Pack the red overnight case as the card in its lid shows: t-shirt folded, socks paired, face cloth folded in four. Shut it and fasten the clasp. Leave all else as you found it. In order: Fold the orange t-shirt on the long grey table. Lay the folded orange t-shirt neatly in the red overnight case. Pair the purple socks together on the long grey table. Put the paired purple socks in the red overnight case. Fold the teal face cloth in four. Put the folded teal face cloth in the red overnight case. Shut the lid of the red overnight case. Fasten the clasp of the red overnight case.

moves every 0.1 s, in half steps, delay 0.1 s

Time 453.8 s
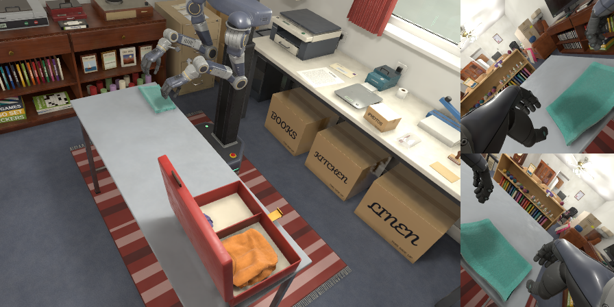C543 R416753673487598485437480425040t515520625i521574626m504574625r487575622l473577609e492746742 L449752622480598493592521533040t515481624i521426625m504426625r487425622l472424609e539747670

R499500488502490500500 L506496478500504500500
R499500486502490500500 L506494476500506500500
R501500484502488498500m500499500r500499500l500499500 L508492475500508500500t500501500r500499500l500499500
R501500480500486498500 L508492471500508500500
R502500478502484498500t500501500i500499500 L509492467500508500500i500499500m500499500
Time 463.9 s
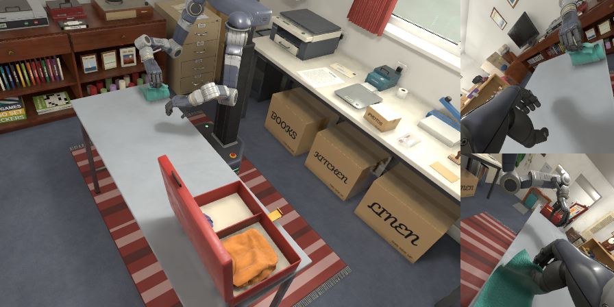C543 R429753645513597479552476418003t516541622i521558625m504559624r487554622l473557609e439744736 L465744573479598505595521477045t515483624i521423625m504423625r487423622l473421609e526742619

R495496514496500498500
R495496512
hold
hold
hold
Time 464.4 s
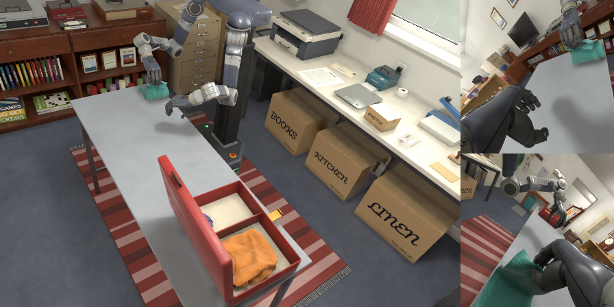C543 R428751647515596477552473419003t516541622i521558625m504559624r487554622l473557609e440744736 L465744573479598505595521477045t515483624i521423625m504423625r487423622l473421609e526742619

R498502506498502498500
R495504510496502498500
R495506512494500498500
R495508514494500498500
R493510516494500496500t501507498
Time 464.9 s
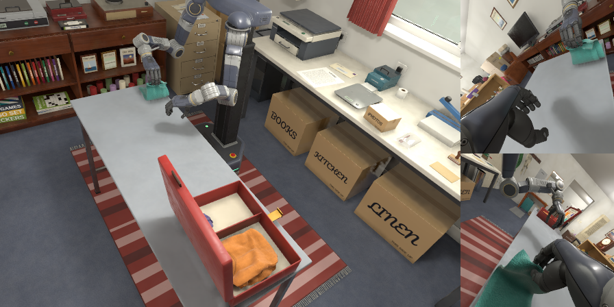C543 R427752649516595474551469420003t516541622i521558625m504559624r487554622l473557609e443745738 L465744573479598505595521477045t515483624i521423625m504423625r487423622l473421609e526742619

R491510517492500495500
R489512519490500495500
R486514521490500493500t501507498m501497500
R484516525488500493500
R484518527488500493500i499493498l500499500
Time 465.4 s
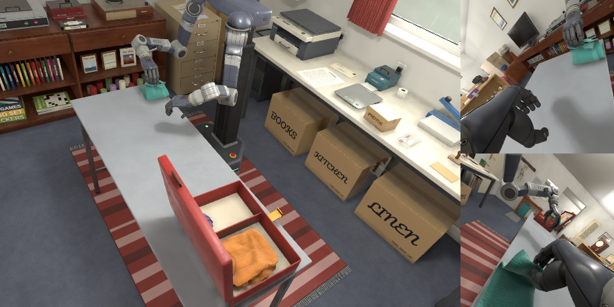C543 R424755654522591465549459423002t516541622i521559625m504558625r487554622l473557609e448747740 L465744573479598505595521477045t515483624i521423625m504423625r487423622l473421609e526742619

R484520527486498493500t501508498i499492498m500497499r500499500
R484524527487500491500
R484526527487500491500t501508497m500496498l500499500
R484526525487500491500t501509497i500491497r500498500l500498500
R484524525487500491500
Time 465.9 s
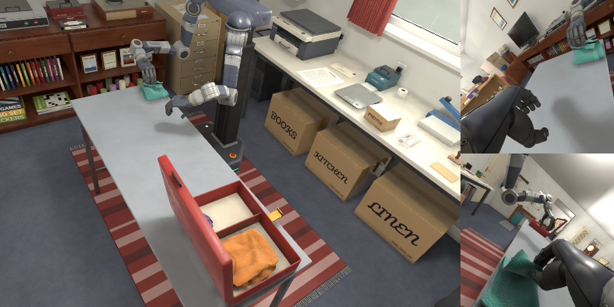C543 R419761660529584454545446429002t516542623i521559626m504558625r487553622l472555609e452748741 L465744573479598505595521477045t515483624i521423625m504423625r487423622l473421609e526742618

R484524523488500493500
R486524521488500493500
R489522519490500493500
R491520515492500495500
R493516514492500497500
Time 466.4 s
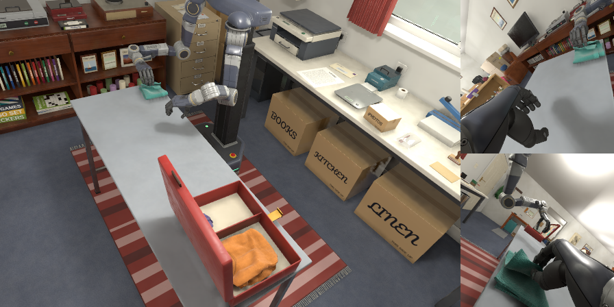C543 R416767665534577446541436435001t516542623i522559626m504558625r487552622l472554609e452748742 L465744573479598505595521477045t515483624i521423625m504423625r487423622l473421609e526742618

R495514512494500498500
R495514510496500498500
R495512508496498498500
R495508508496498498500
hold
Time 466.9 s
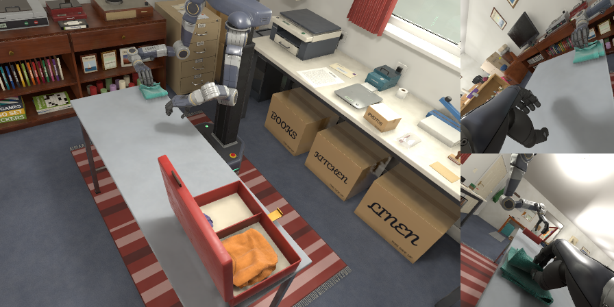C543 R414769667537573443540432438001t516542623i522559626m504558625r487552622l472554609e450748742 L465744573479598505595521477045t515483624i521423625m504423625r487423622l473421609e526742619

hold
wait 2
R500504502t500507497m500496499r500501500l500501500
Rt500501499i499495498m500499499r500504500l500504500
R500504504t499492501i499502499m500503500r500507499l500508500
R498504506t499490502i500503500m500504500r500507499l500506500
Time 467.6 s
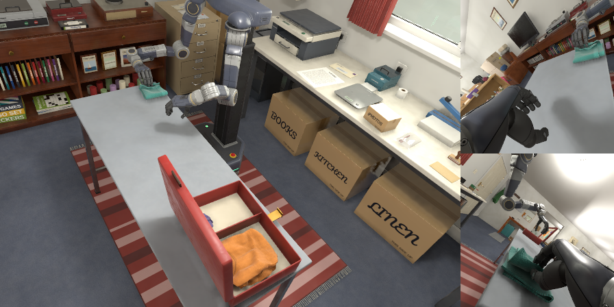C543 R414770667537573443540432438002t516541623i521559626m504558625r487554622l472556609e450748742 L465744573480598505595521477045t515483624i521423625m504423625r487423622l473421609e526742619

R495504508502502500500t499486502i500508500m500508500r500508500l500510500
R495504510504502502500t500492501i500505500m500504500r500507500l500507500
R493504514504500502500t500493500i500505500m500505500r500508500l500508500
R491502517504500502500t500497500r500505500
R489500519504500502500t500497500i500503500m500503500r500504500l500504500
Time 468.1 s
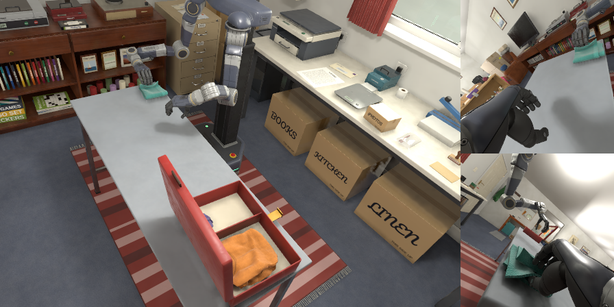C543 R412770670535575444540434436024t515527624i521566625m504566625r487566621l472568609e450747742 L465744573479598505595521477045t515483624i521423625m504423625r487423622l473421609e526742619

R486500523504500502500t500498500i500503500m500503500r500503500l500503500
R486496523506500504500
R486492521508500505500t500497500i500503500m500503500r500503500l500503500
R489484519510498507500l500502500
R491476517510500507500t500496500i500503500m500503500r500504500l500503500
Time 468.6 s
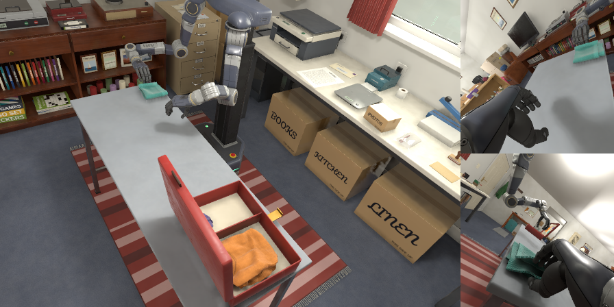C543 R408769676533579449542439433031t515524624i521570625m504570625r487570621l472573609e448747744 L465744573479598505595521477045t515483624i521423625m504423625r487423622l473421609e526742619

R495468510513500509500
R502462500519500511500t500496500i500504500m500504500r500504500l500504500
R509458489523500514500e483494507
R515456481525500516500t501496500i500503500m500504500r500503500l500504500
R520460473527500516500i500502500
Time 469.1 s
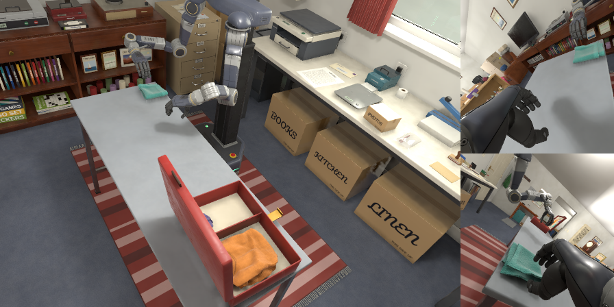C543 R408759676523590463548457424040t514519624i521575625m504575625r487575621l472577609e445746745 L465744573480598505595521477045t515483624i521423625m504423625r487423622l473421609e526742619

R525468466527500516500t500496500i500503500m500503500r500503500l500503500
R529476460525500518500t500497500i500503500m500503500r500503500l500503500
R531484460523500516500m500502500
R520492475515500509500
hold
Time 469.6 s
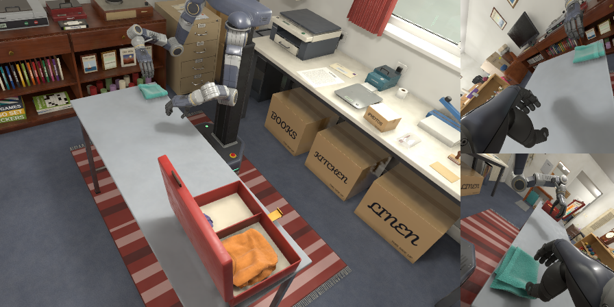C543 R414752667509599486553484417048t515515624i521578625m504579625r487579621l472581609e439744742 L465744573480598505595521477045t515483624i521423625m504423625r487423622l473421609e526742619

R500502502
hold
hold
R504502496502500502500
R509502491506500504500
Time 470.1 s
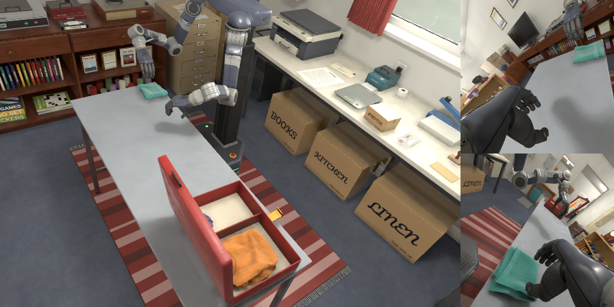C543 R414752667508599487553485416049t515515624i521578625m504579625r487579621l472581609e438743741 L465744573479598505595521477045t515483624i521423625m504423625r487423622l473421609e526742619

R513502485510498507500
R515504483513498509500
R520508479515498511500
R522510476519500513500l500499500
R524514470523500516500
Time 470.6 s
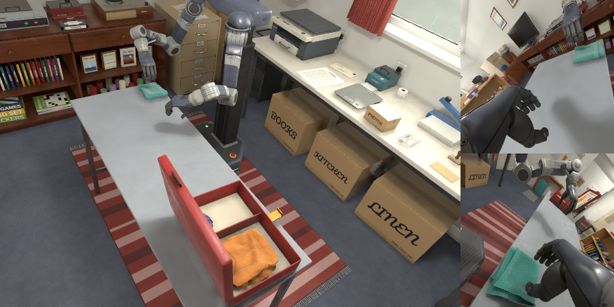C543 R418753662500600500554499416049t515515624i521578625m504579625r487579621l472581609e434741738 L465744573480598505595521477045t515483624i521423625m504423625r487423622l473421609e526742619

R527518466525498516500
R531526464525498516500
R531532464525498518500
R529538466525498518500
R526540470523498516500
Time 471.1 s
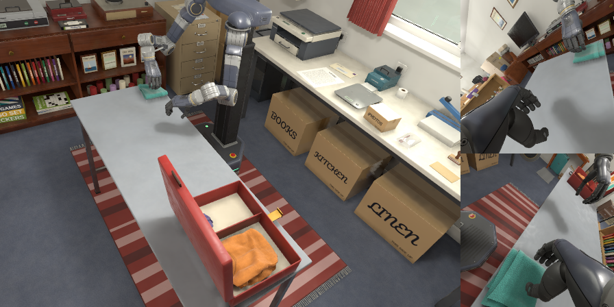C543 R425759653484596524553529420049t515515624i521578625m504579625r487579621l472581609e427736726 L465744573480598505595521477045t515483624i521423625m504423625r487423622l473421609e526742619

R519540481517498513500
R511538491513500509500
R504532498508500505500
R500526502
R500524506
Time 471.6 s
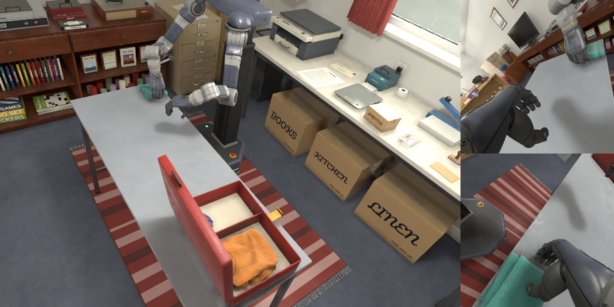C543 R428769649475590537551544426049t515515624i521578625m504579625r487579621l472581609e427735721 L465744573479598505595521477045t515483624i521423625m504423625r487423622l473421609e526742619

R498520506
hold
R500504502
hold
hold
R500502504498500500500t500501500r500497500l500498500
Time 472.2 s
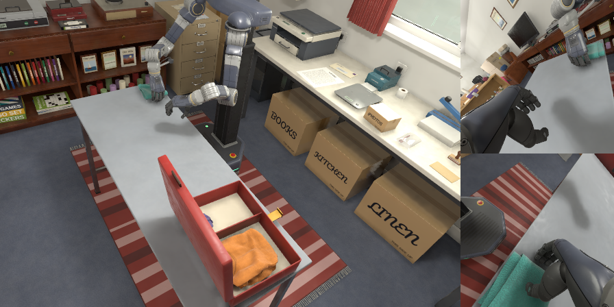C543 R428772650476590536551544426049t515515624i521578625m504579625r487579621l472581609e428736722 L465744573479598505595521477045t515483624i521423625m504423625r487423622l473421609e526742619

R500502506t500505500i500497500m500499500r500495500l500496500
R498504506498500498500t501510499i500495499m500497499
R498504506498500498500t500510499r500496500l500496500
R498504506496500498500t501512498i500493499m500495499r500497500
R498504506t499501501i500497501m500496501r500496500l501496500
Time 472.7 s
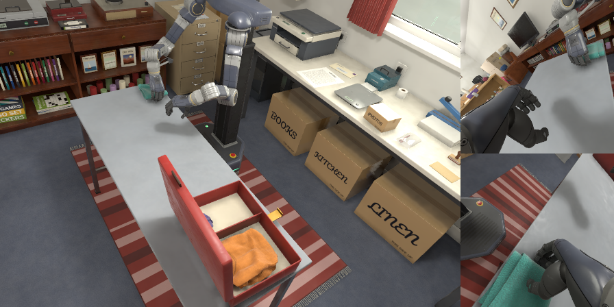C543 R427772651477591534551542425036t516524623i521574625m504576624r487574621l472576609e428737724 L465744573479598505595521477045t515483624i521423625m504423625r487423622l473421609e526742619

R498502506498500500500i500498501
R500502506496500498500t499498501i500497501m500496501r500496500l500495500
R500504506496500498500m500495500e495500510
R498504506496500498500t500502500i500498500m500499500r500496500l500496500
R496504506496500498500t501508498i500496499m500499499r500496500l500496500
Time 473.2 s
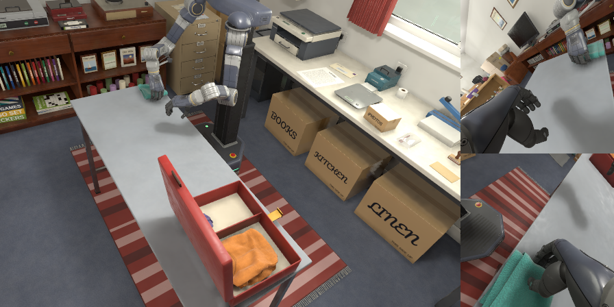C543 R427773652478592532552538424029t515525624i521568626m504569625r487569621l472570609e429738727 L465745573479598505595521477045t515483624i521423625m504423625r487423622l473421609e526742618

R497504508494500498500t501514497i500493498m500498499r500496500
R497502508494500496500t501514496m500496499
R498504506494500496500l500499500
R498504506494500496500t501507499i500497500m500497500r500498500l500498500
R498504506496500498500
